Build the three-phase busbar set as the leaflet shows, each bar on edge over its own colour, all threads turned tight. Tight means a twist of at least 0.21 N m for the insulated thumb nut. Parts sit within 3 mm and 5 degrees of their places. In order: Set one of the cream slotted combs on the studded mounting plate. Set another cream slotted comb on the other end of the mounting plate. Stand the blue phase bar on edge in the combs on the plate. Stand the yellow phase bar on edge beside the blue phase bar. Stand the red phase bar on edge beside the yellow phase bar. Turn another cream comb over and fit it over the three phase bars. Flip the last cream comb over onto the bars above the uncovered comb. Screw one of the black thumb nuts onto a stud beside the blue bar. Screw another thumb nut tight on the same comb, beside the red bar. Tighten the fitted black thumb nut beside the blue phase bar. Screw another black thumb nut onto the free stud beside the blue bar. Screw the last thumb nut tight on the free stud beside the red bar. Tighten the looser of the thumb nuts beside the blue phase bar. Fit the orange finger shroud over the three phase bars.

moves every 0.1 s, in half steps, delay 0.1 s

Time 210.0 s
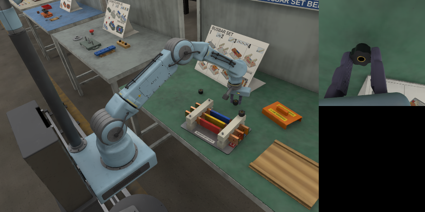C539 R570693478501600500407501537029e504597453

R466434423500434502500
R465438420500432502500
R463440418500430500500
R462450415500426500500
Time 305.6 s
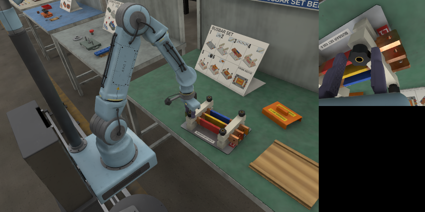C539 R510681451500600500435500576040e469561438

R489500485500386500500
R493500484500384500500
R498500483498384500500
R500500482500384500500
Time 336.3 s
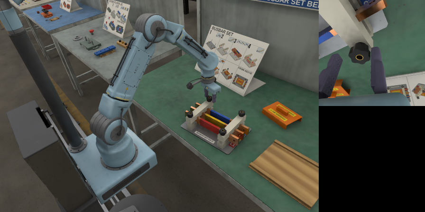C539 R538682478500600500452500588048e482577455

R500500500
R500500500500500500460
R500500500500500500460
R500500500500500500460
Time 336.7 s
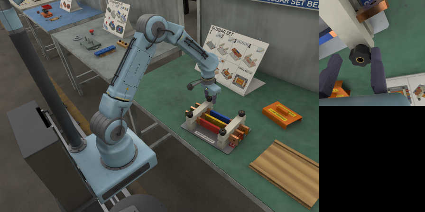C539 R538682478500600500452500588040e482577455

R502500500500500500460
hold
hold
hold
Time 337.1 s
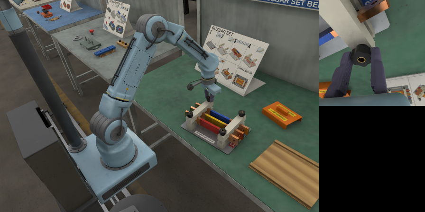C539 R538682477500600500452500588029e482577455

hold
R503500503500530500500
R507500504500562500500
R512500503500588500500
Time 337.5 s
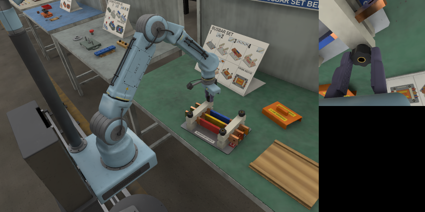C539 R538682478500600500472500596029e481578457

R514500501500602500500
R515500497500610500500
R513500495500612500500
R512500492500614500500
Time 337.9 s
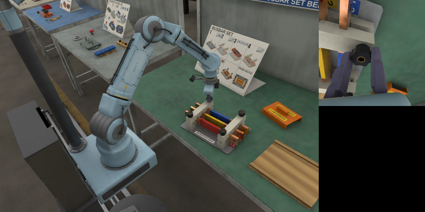C539 R541682477500600500548500588029e478581464

R508500492500612500500
R507500489500612500500
R505500489500610500500
R502500490500596500500e483528539
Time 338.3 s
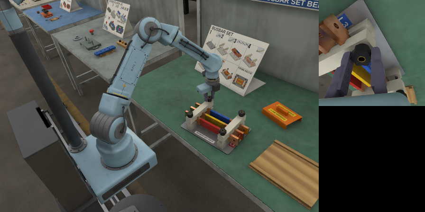C539 R543682475500600501597500526028e475586472

R502500492500580500500
R501500496500546500500
hold
R502500500500506500500
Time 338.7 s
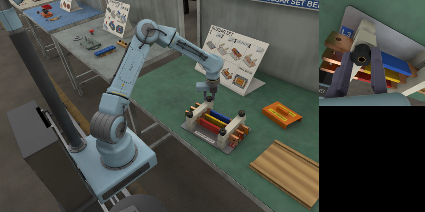C539 R543682474500600501600500491028e473590476

hold
R500500500500506500500
R498500498500522500500
R497500495500542500500
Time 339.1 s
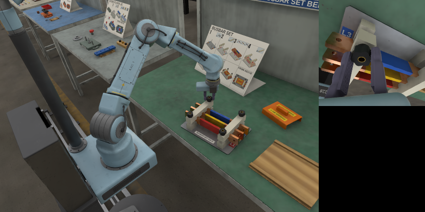C539 R543682474500600501599500487028e473590476

R497500493500558500500
R496500491500566500500
R495502493500562500500
R495502495500552500500
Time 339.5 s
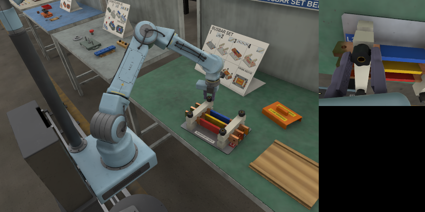C539 R542682472500600501583500445029e471594481

R497502497500532500500
hold
hold
hold
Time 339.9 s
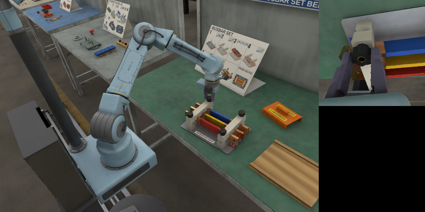C539 R542682472501600501575500434028e470595482

R498502498500518502500
R495502497500540502500
R495502497500558500500
R493502496500568500500
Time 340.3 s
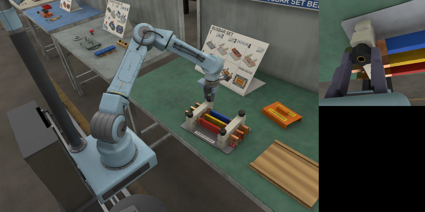C539 R541682471500600501557501418029e469597484

R493502496500564500500
R494502499500552500500
R496500499498530500500
hold
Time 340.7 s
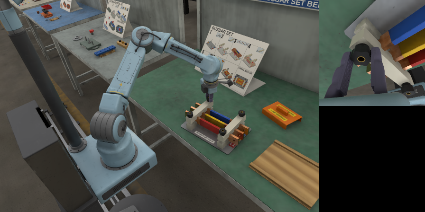C539 R540682471500600501525501403028e466601488

hold
R500500500500502500514
hold
R500500498
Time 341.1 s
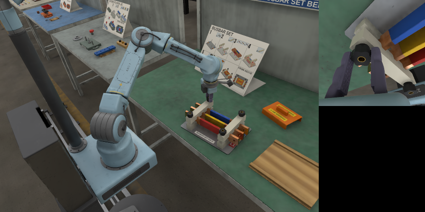C539 R540682471500600501524501403035e466602488

hold
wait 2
R500500498
R501498494
R503478495
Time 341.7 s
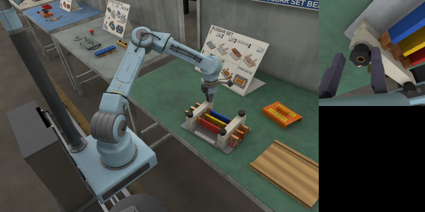C539 R540682470500600501524500403042e466601488

R509458496500500498529
R531458489501498494500
R560474479502496490500
R587492471504494484500
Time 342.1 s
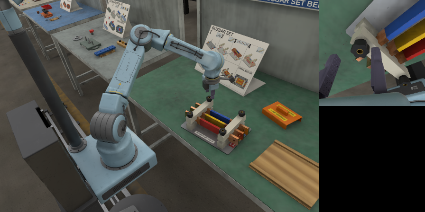C539 R545675468503600501525501403064e470598484

R600504465504492482500
R609508463504492480500
R609510463506492481500e573532467
R609510463507492479500
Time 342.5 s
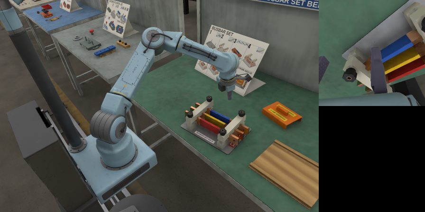C539 R567675462516599505530500405071e485604478

R606512465507492479500
R606514465507492479500
R606514465506492481500
R608518465506492481500
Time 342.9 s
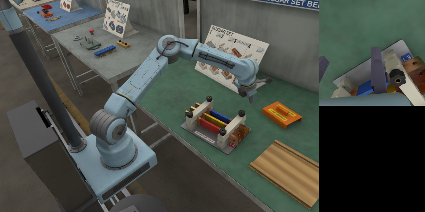C539 R590678454529595511535500406071e501611468

R606520465509492479500
R605524464509490479500
R600526467508492481500
R579528477505494487500
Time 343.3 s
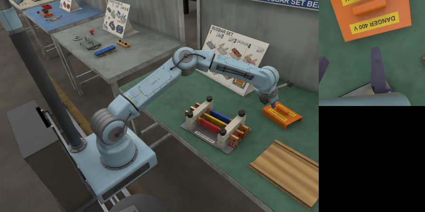C539 R611681448540590518541500409071e513619457

R554528490504496491500
R527518498
hold
hold
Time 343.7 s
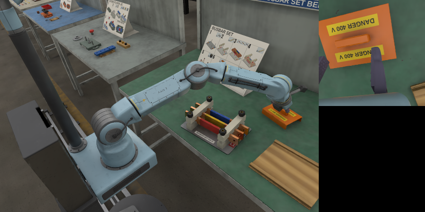C539 R623687445545587521543500410071e521628447

hold
R513518507
R522536513500498500500
R524542514
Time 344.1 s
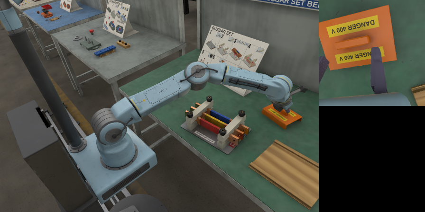C539 R625689446545586522543500410071e523633445

R518534512
R508520508
hold
hold
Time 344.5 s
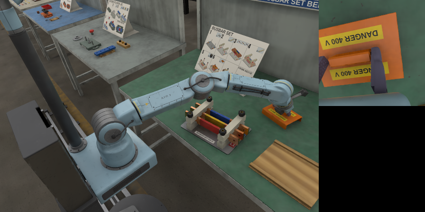C539 R628695448545587522544500410071e524638443

R500498500500500498460
R500500500500500500460
R500500502500500500460
R500500500500500500460
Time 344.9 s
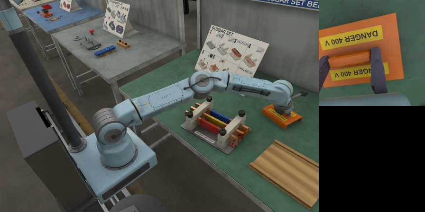C539 R628695448545586522544500410060e524638443

R500500500500500500490
R500500500500500500490
R500500500500500500490
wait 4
R496476499
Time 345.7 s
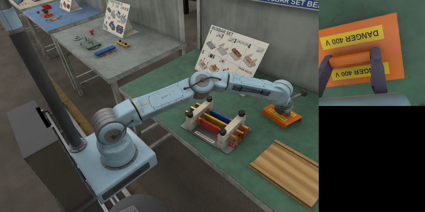C539 R628695448545586522544500410059e524638443

R488452499500498500500e488466518
R464434498500496500500e475436537
R441432497500494500500e458410550
R427428496500492500500e448402548
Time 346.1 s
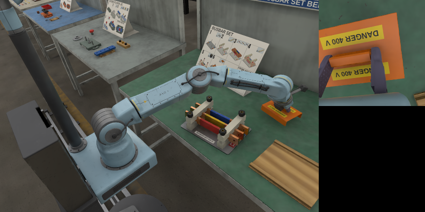C539 R623684448545586523546500411059e518625450

R419428494500492502500
R412434492500490502500
R403440492500490502500
R399454493500490502500
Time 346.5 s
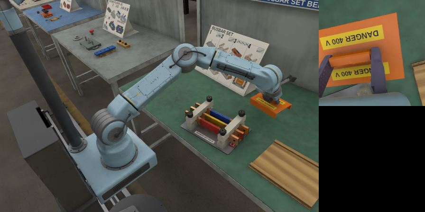C539 R605670446544586526552500415059e505603457

R395466494500488502500
R389480493500488502500e430422509
R389490491500488502500e434430503
R387494493500488502500e433432495
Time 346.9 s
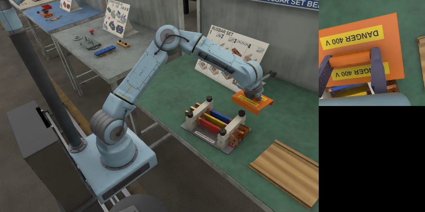C539 R585664444541586529558500419059e494590458

R389496491500488502500e435436489
R391498492502488502500e438442484
R395500491500490502500
R415510493500492502500
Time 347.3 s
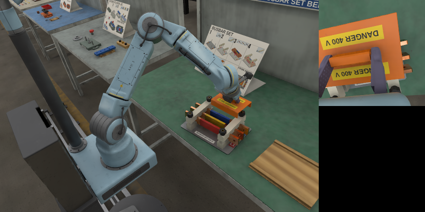C539 R561663442538586533565501424059e480576456

R441524497500494500500
R469540499500496500500
R486548499
R497536497
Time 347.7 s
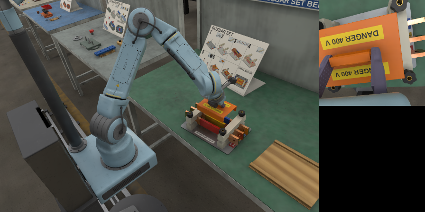C539 R547669440537586535569500427059e476573454

hold
hold
hold
hold
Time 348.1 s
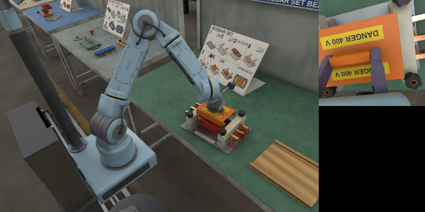C539 R547672440536586535569500427059e478574455

hold
R502510502500498500500
R502520502
R502528500
R500532500
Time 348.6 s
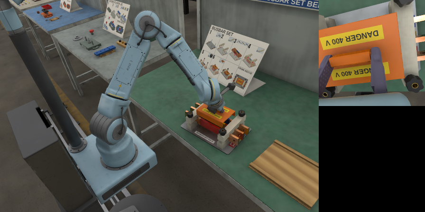C539 R548675441536586535569500428059e480576456

R500540500
R500548500
R498540500
R498526500
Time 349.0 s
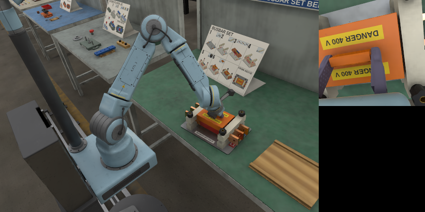C539 R548684441536586535569500428059e485582459

R500512500
hold
R500500500
hold
R500500500500500502512
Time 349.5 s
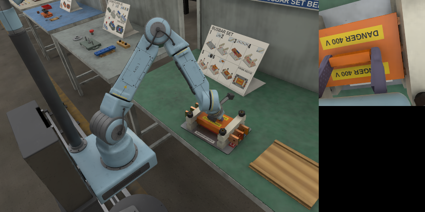C539 R548686441536586535569500428059e486583459

hold
hold
hold
hold
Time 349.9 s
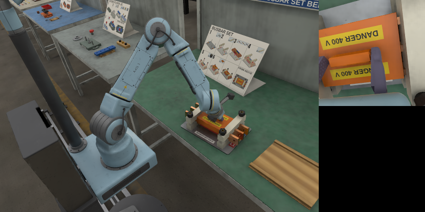C539 R548686441536587535569500428071e486583459

hold
R502500498
R503496497
R503476497
R498450498
R483426494494498507500e446448486
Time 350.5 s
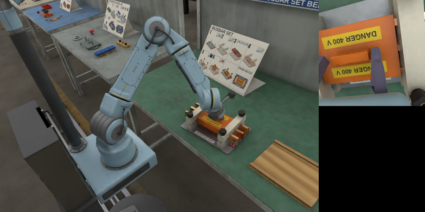C539 R548683440536587535569501428071e486582458

R465414490486498515500e426444491
R448412486479500522500e413456513
R438416484476500525500e415468522
R443432487478500524500e431472507
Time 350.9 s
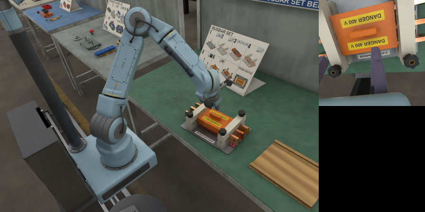C539 R540665437525594525570501428071e471571456

R458450486483502519500e451476497
R477474491490502510500e474488498
R492492498e491498502
hold
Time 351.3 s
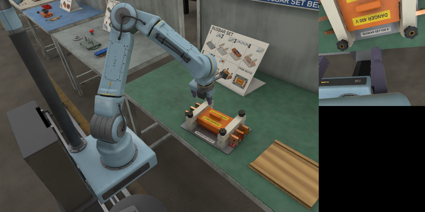C539 R532656435515598515569501428071e460566457

hold
hold
hold
hold
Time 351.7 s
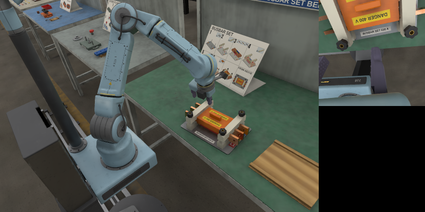C539 R532656435515598515569501428071e460566457

hold
hold
hold
hold
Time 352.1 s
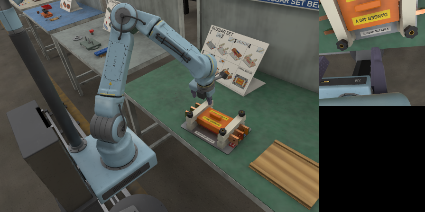C539 R532656435515598515569501428071e460566457

done
